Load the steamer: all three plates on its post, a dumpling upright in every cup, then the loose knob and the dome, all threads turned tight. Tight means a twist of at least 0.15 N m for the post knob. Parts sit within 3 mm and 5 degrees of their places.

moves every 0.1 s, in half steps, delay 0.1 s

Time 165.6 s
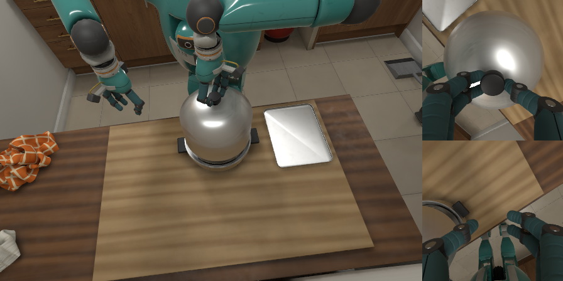C560 R433638362499600500412500547041t500471645i512528646m488528647e403559427 L495629361501600500446500416025t500523645i512480646m488481646e568575371

L500522500
L500512500
L500510500
L500504500
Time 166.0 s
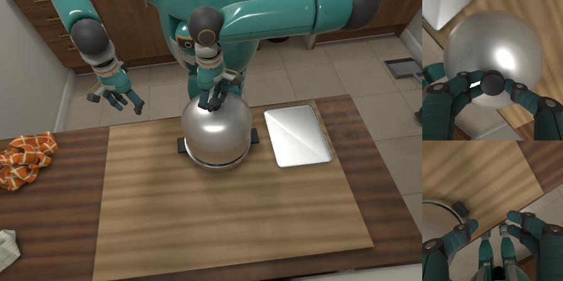C560 R433638362499600500412500547041t500471645i512528646m488528647e403558427 L495635361501600500446500416025t500523645i512481646m488481646e568578370

hold
hold
hold
hold
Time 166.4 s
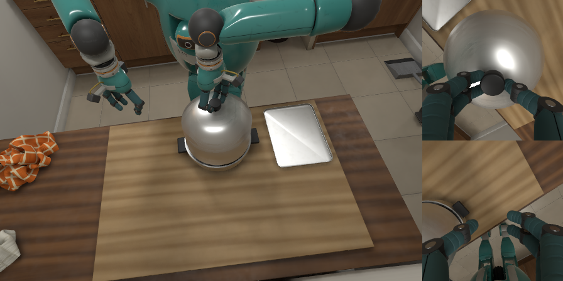C560 R433638362499600500412500547041t500471645i512528646m488528647e403559427 L495635361501600500446500416025t500523645i512481646m488481646e568578370

L499498502498500499500
L497502503494500498500e494490500
L497506503492500497500e491490501
L497506503
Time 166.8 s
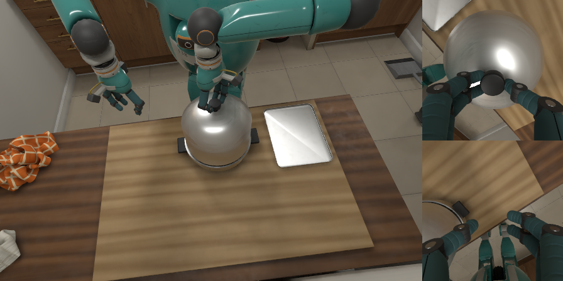C560 R433638362499600500412500547041t500471645i512528646m488528647e403559427 L494636361502600496446498416025t500523645i512481646m488481646e568577370

L497506501498500499500
L499510502
L499510502
L500508500
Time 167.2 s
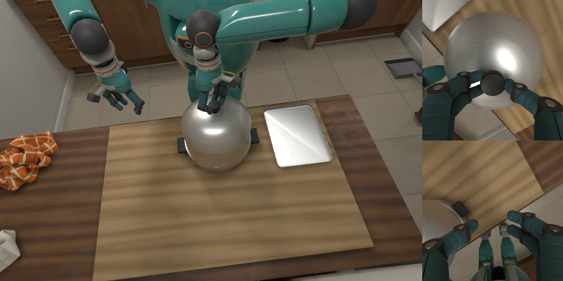C560 R433638362499600500412500547041t500471645i512528646m488528647e403559427 L494638361503600495446498416025t500523645i512480646m488481646e567577370

L500510500
L500496500
hold
hold
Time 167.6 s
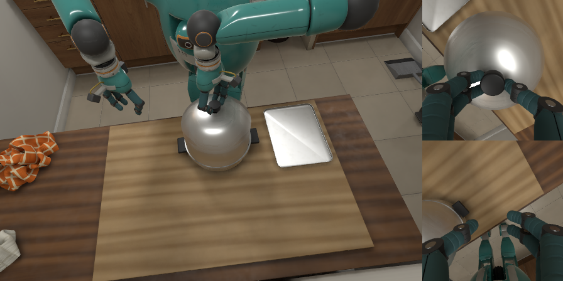C560 R433638362499600500412500547041t500471645i512528646m488528647e403559427 L494638361503600496446498416025t500523645i512480646m488481646e567577370

hold
hold
hold
L498494499
L500490500
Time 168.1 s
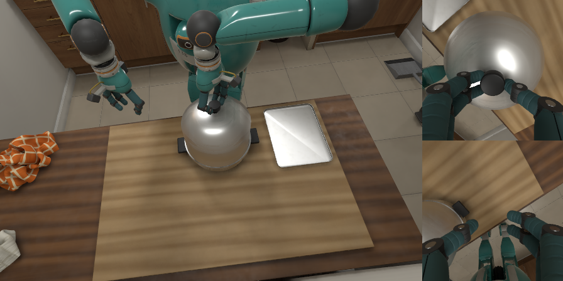C560 R433638362499600500412500547041t500471645i512528646m488528647e403559427 L494638361502600496446498416025t500523645i512481646m488481646e567577370

L500486500
L500486500
hold
hold
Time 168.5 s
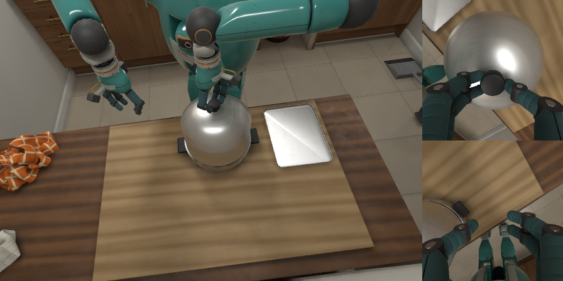C560 R433638362499600500412500547041t500471645i512528646m488528647e403559427 L494636361502600496446498416025t500523645i512481646m488481646e567577370

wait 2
L500500500
L500504500i500524489
L502508501
L502508501
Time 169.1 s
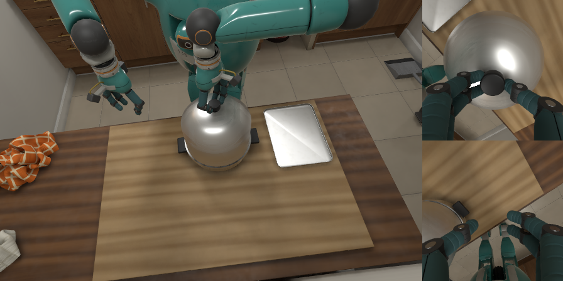C560 R433638362499600500412500547041t500471645i512528646m488528647e403559427 L494637361503600496446498416025t500523645i512481646m488481646e567577370

L500506500
L500506500
L500510500
L500498500
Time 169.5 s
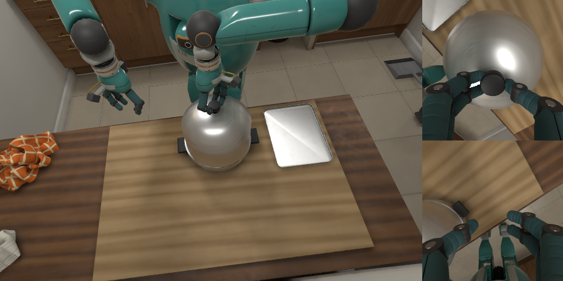C560 R433637362499600500412500547041t500471645i512528646m488528647e403559427 L494638361502600495446497416025t500523645i512481646m488481646e567578370

hold
L501498498
hold
hold
hold
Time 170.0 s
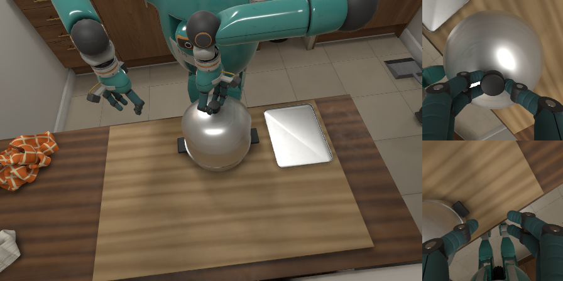C560 R433638362499600500412500547041t500471645i512528646m488528647e403559427 L494638361503600496446498416025t500523645i512481646m488481646e567578370

L502494501
L502490501
L500488500
L500488500
hold
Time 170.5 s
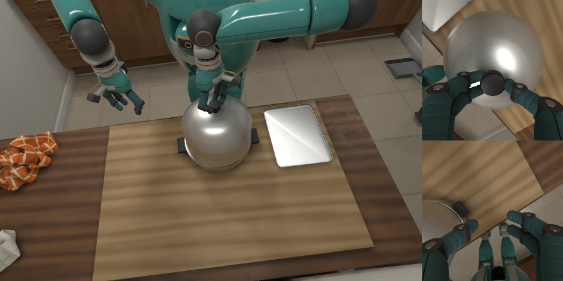C560 R433638362499600500412500547041t500471645i512528646m488528647e403559427 L494637361502600496446498416025t500523645i512481646m488482646e567577370

L500494500
hold
hold
hold
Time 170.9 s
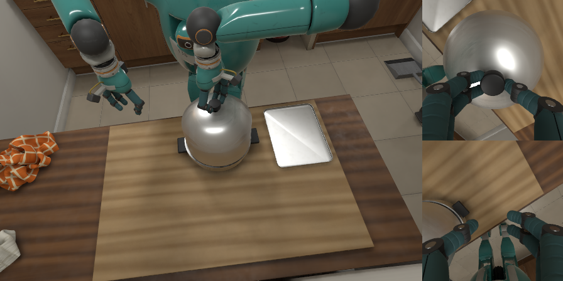C560 R433638362499600500412500547041t500471645i512528646m488528647e403559427 L494636361502600496446498416025t500523645i512481646m488482646e567577370

L498500499
L498502499
L498504499
L500506500
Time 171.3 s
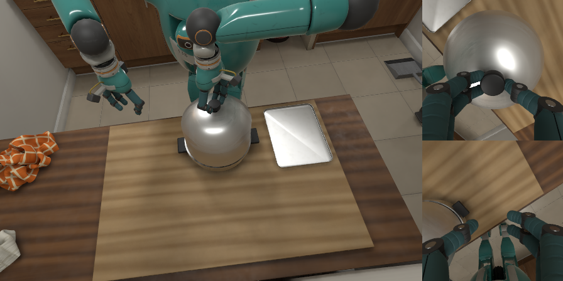C560 R433638362499600500412500547041t500471645i512528646m488528647e403559427 L494636361502600496446498416025t500523645i512481646m488482646e567577370

L500508500
L500508500
L500508500
L501496498
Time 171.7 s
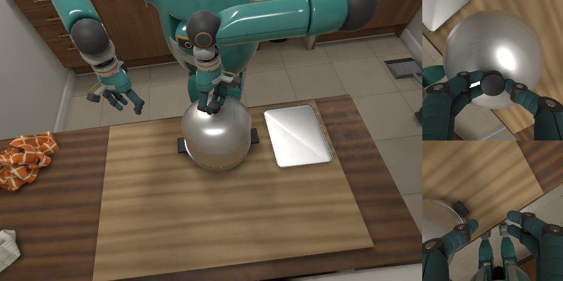C560 R433637362499600500412500547041t500471645i512528646m488528647e403559427 L494638361502600495446498416025t500523645i512481646m488481646e567578370

Lt500474489i500525489
hold
hold
L499498502
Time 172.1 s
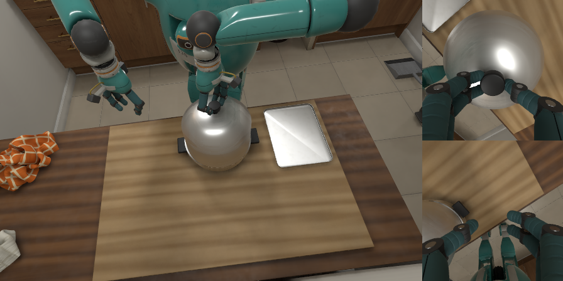C560 R433638362499600500412500547041t500471645i512528646m488528647e403559427 L494638360503600496446498416025t500523645i512481646m488482646e567578370

hold
L500496500
L500494500502500501500
L501490498506500500500
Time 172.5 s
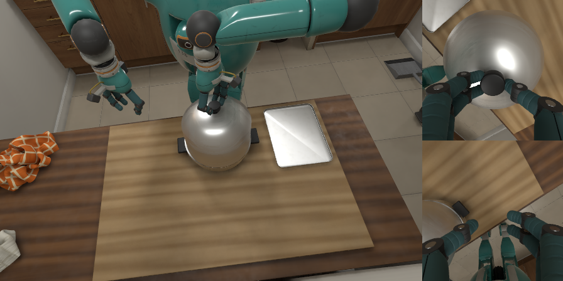C560 R433638362499600500412500547041t500471645i512528646m488528647e403559427 L494637361502600496446498416025t500523645i512481646m488482646e567578370

L501488498508500501500
hold
L500494500502500501500
L500496500
